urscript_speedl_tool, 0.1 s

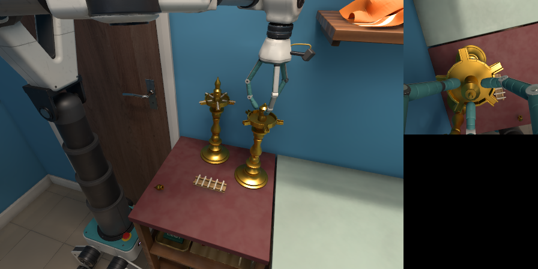R 192 324 570, 0 100 0, -87 0 -49, 37, tips 0 -25 199, 21 12 199, -21 12 199. Camera 638, 0 60 80, 100 1 0

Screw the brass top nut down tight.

speedl(in_tool([0.000, 0.000, 0.000, 0.00, 0.00, 0.00]), a=5)
rq_move(204)
set_thumb([0.000, 0.010, 0.000])
set_index([-0.017, -0.012, 0.001])
set_middle([0.026, -0.008, 0.000])
